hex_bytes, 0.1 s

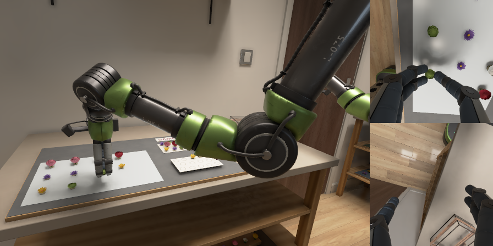R 556 213 953, 0 100 -1, -70 0 -71, 123, tips 0 -71 145, 12 70 146, -12 70 146. L -203 282 513, 0 100 0, -38 0 92, 11, tips 0 14 146, 12 -15 147, -12 -13 146. Base. Camera 337, 1 28 96, 100 -4 0

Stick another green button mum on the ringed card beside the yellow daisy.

80080080080080080003E8008008008008008008008008006E98427E8800800800FFF800800800800800800800800800800800800
